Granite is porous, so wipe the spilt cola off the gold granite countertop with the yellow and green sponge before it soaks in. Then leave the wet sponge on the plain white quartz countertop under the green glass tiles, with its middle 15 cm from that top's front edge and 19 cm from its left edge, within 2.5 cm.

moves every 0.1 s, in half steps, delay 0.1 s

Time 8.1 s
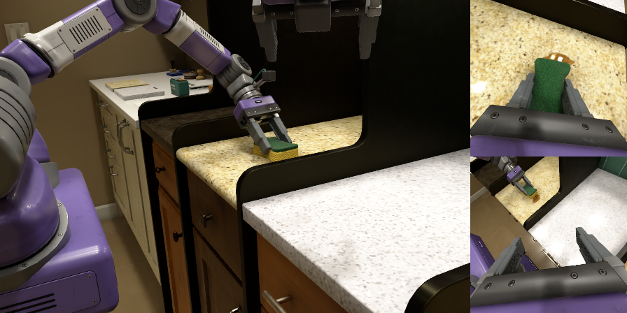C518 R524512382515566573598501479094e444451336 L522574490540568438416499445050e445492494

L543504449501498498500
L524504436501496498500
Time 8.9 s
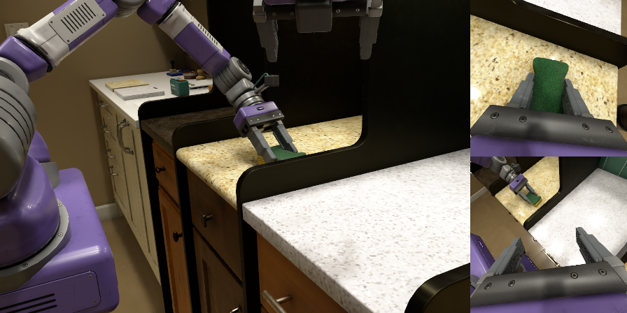C518 R525512382515566573598501479094e444451336 L520574471542568440418501443050e444484488

L457504544
L479504560499500502500
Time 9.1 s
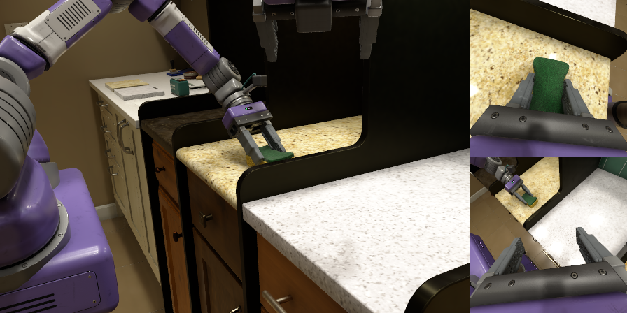C518 R524512382515566573598501479094e444451336 L514574474542568440418500443050e440482490

L510504563
L533504556502498501500
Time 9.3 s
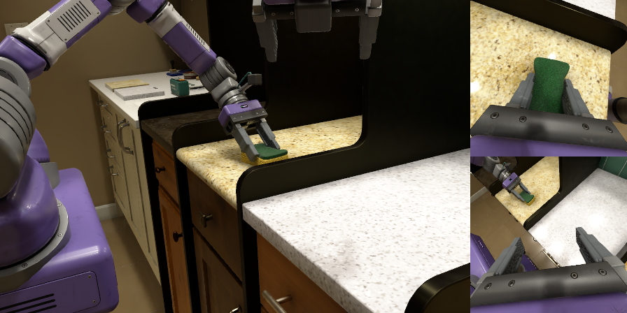C518 R524512382515566573598501479094e444451336 L513574481542568440418500443050e439482492

L550504532502498501500
L560504504
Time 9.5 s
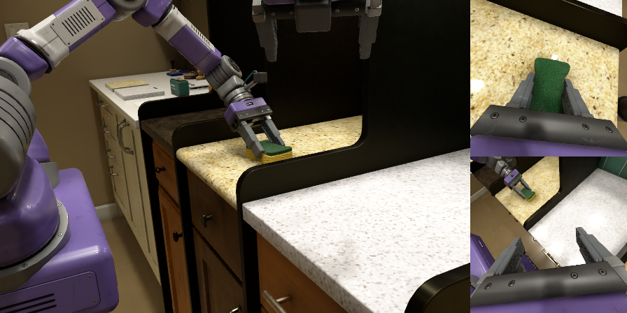C518 R524512382515566573598501479094e444451336 L517574486543568440419500442050e441486493

L554504472500498500500
L542502451
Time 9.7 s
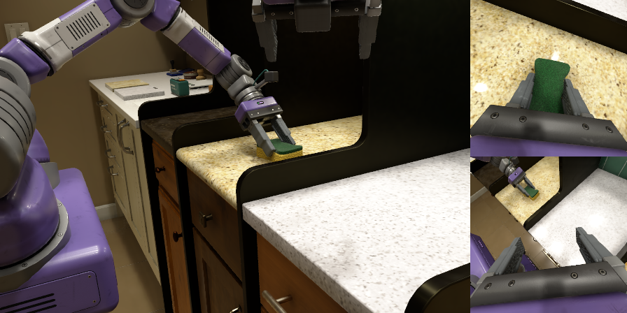C518 R524512382515566573598501479094e444451336 L524574485542568440419500442050e445489492

L532490439500498500500
L527472440
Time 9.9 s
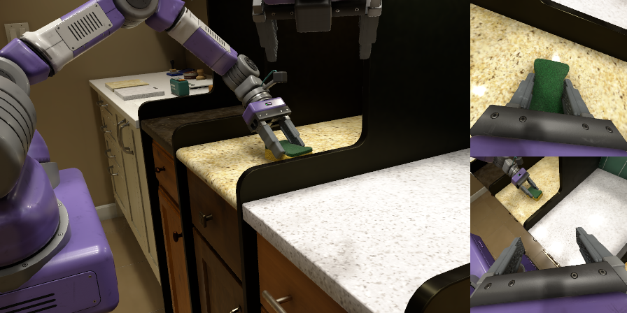C518 R524512382515566573598501479094e444451336 L527574481543568441419500441050e447490490

L523444447500498500500
L518424453500498500500
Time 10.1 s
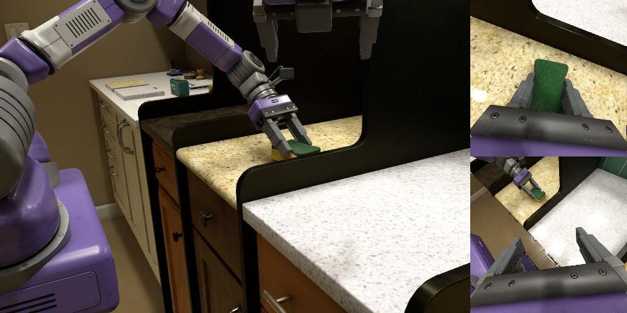C518 R525512382515566573598501479094e444451336 L531570473543568441419500441050e448487487

L519418452
L520426441500498500500
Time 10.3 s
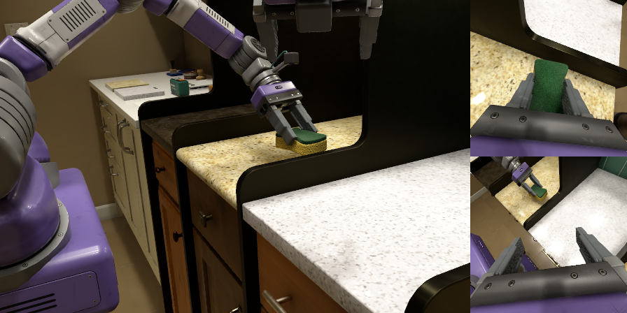C518 R524512382515566573598501479094e444451336 L532561468544568441420500440050e447482483

L522450429
L524474426
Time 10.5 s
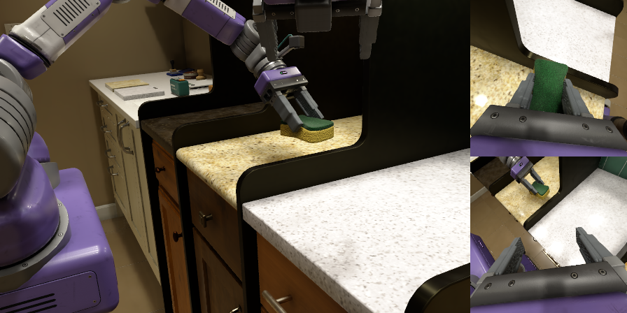C518 R524512382515566573598501479094e444451336 L535553461544568442420500439050e446477479

L518488441
L511496463
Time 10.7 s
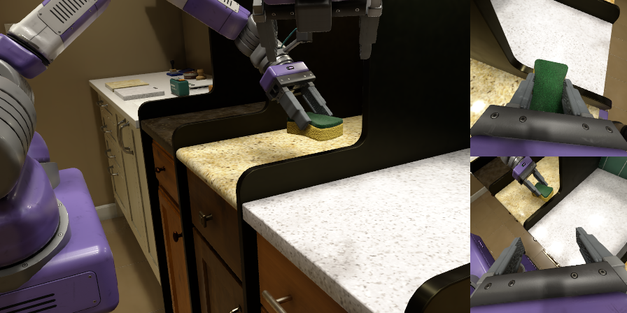C518 R524512382515566573598501479094e444451336 L537551453544568442420500440050e447475475

L505500485
L501500496
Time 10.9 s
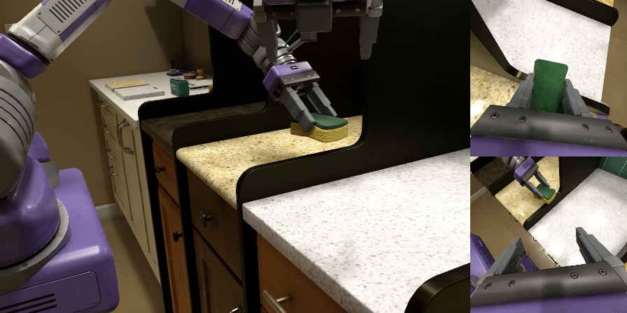C518 R525512382515566573598501479094e444451336 L538551450544568442420500440050e448475473

hold
hold
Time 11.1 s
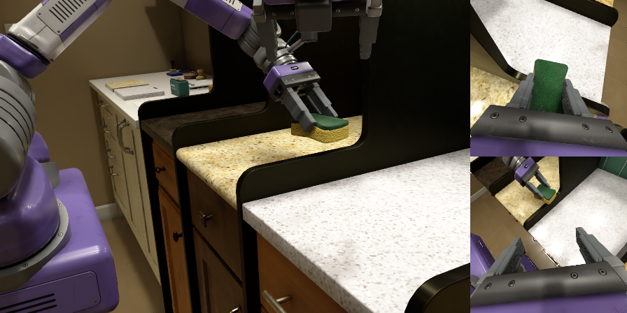C518 R524512382515566573598501479094e444451336 L538551450544568442420500440050e448475473

L503500491
L509500475
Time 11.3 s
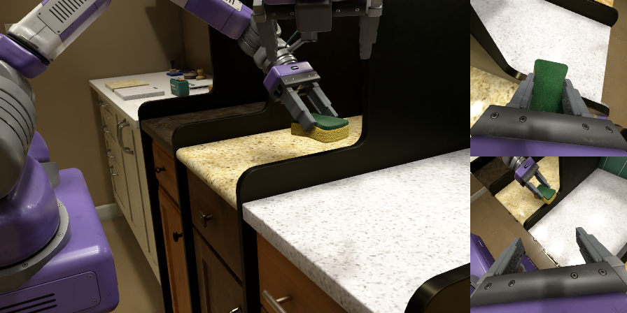C518 R524512382515566573598501479094e444451336 L538551450544568442420500440050e448475473

L515504452
L521508433500498500500
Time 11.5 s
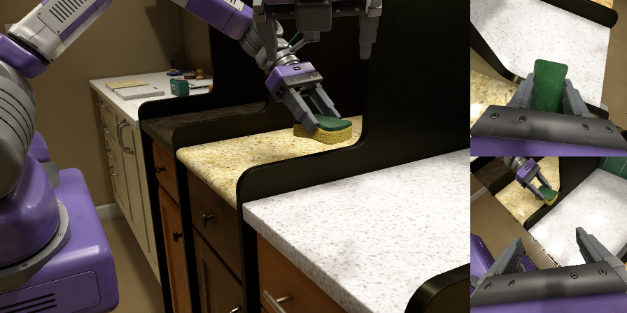C518 R524512382515566573598501479094e444451336 L540551446544568442420500439050e448475472

L524514417
L527520410500498500500
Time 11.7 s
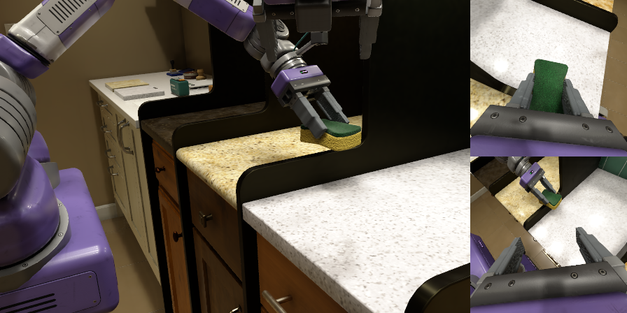C518 R524512382515566573598501479094e444451336 L542552438545568442421500439050e450475469

L527524410
L526528412501498498500
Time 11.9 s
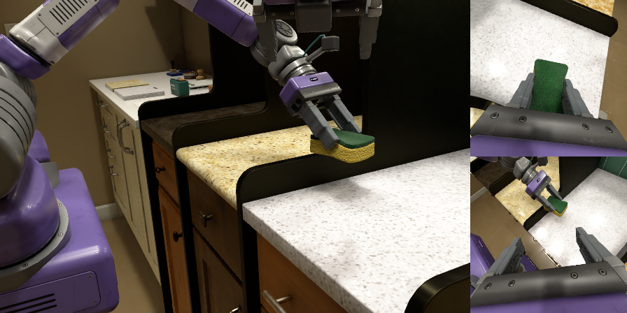C518 R524512382515566573598501479094e444451336 L545555428545568442421500439050e453476465

L526534412501498498500
L526540414500498500500
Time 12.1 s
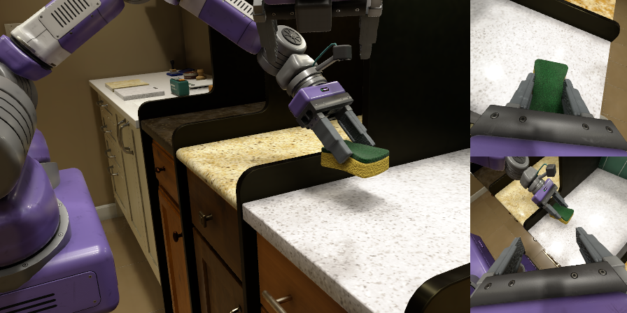C518 R524512382515566573598501479094e444451336 L548558418545568443421500438050e457479460

L522544425
L518544436500498500500
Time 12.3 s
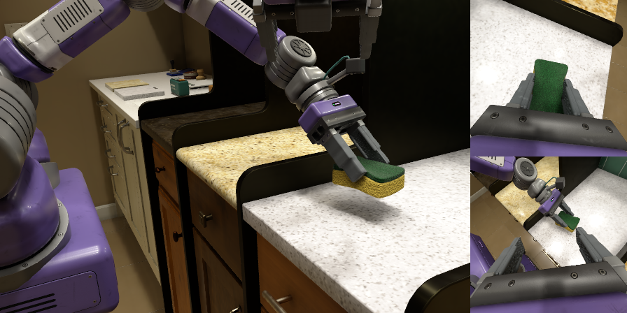C518 R524512382515566573598501479094e444451336 L551563409545568443422500438050e460482455

L514538454
L511532468500500500537
